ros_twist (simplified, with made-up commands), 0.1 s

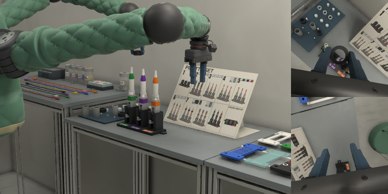R 726 -465 274, 0 0 -100, -100 -7 0, 46. L 745 -76 352, 47 33 -82, 56 -83 -1, 37. Camera -619 -1731 591, 64 74 -20, 76 -65 0

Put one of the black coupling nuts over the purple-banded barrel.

right_twist: {linear: {x: 0.001, y: 0.002, z: 0.000}, angular: {x: 0.00, y: 0.00, z: 0.00}}
right_gripper: {position: 0.046}
left_twist: {linear: {x: 0.020, y: -0.072, z: -0.141}, angular: {x: -0.01, y: -0.01, z: -0.31}}
left_gripper: {position: 0.000}
